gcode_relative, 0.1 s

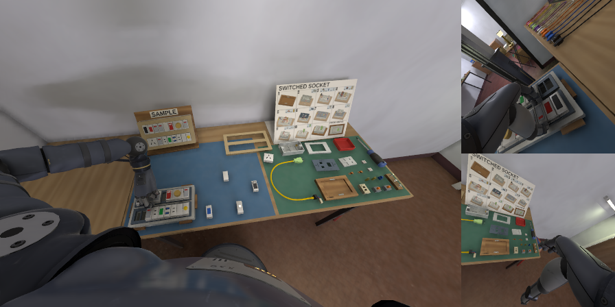R 360 -471 351, 0 0 -100, 97 -25 0, 96, tips 15 -12 123, 21 106 124, 4 106 125, -13 107 122, -28 104 102. L 280 389 43, -1 -3 -100, 93 38 -2, 40, tips 15 -19 124, 23 -74 125, 6 -75 125, -10 -43 57, -22 -41 52. Base. Camera 122 16 655, 59 14 -80, 23 -97 0

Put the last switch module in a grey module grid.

T2 G91 G1 X0.0 Y0.0 Z0.0 A0.0 B0.0 C0.0 S42.6
T2 M100 (thumb) -0.6 9.6 0.9
T2 M100 (index) 0.6 -6.0 0.5
T2 M100 (middle) 0.1 -5.3 0.9
